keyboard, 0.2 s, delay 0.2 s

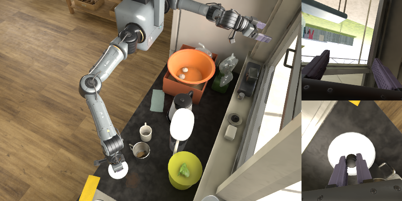R -184 1157 358, 0 100 -1, -41 1 91, 22. L 556 667 862, 95 32 -4, 4 0 100, 94. Camera 1326, 0 82 57, 100 0 0

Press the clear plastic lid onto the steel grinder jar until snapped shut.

R> d35 w34 x22
